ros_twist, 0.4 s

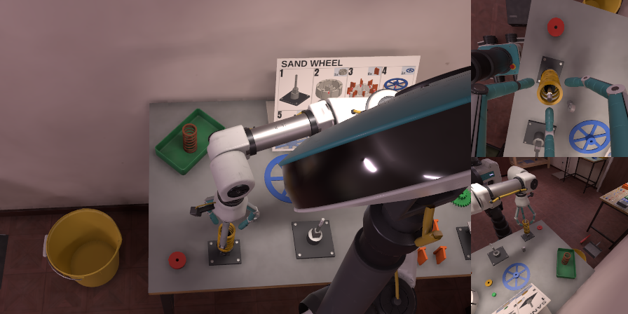R 372 -22 167, 0 0 -100, 82 -57 0, 60, tips 0 -36 199, 32 18 199, -32 18 199. Base. Camera -70 229 1415, 44 -25 -87, -40 -91 6

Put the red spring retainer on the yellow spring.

twist: {linear: {x: 0.000, y: 0.000, z: 0.057}, angular: {x: 0.00, y: 0.00, z: 0.00}}
gripper: {position: 0.061}
thumb: {thumb_x: 0.000, thumb_y: 0.000, thumb_z: 0.000}
index: {index_x: 0.000, index_y: 0.000, index_z: 0.000}
middle: {middle_x: 0.000, middle_y: 0.000, middle_z: 0.000}
cmd_vel: {linear: {x: 0.000, y: 0.000}, angular: {z: 0.000}}
